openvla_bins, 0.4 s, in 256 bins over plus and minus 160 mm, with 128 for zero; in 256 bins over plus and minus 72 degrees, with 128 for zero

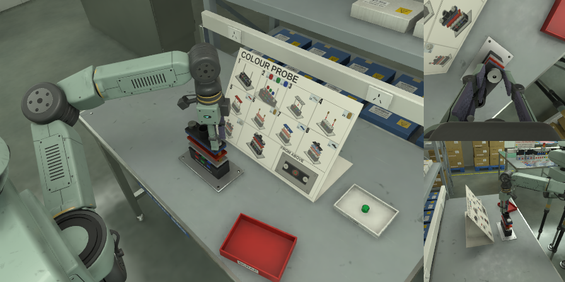R 12 -6 921, 12 69 71, -20 72 -66, 33. Base. Camera 820, -11 -69 -72

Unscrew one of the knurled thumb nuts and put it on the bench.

128 128 128 134 163 164 71 128 128 128
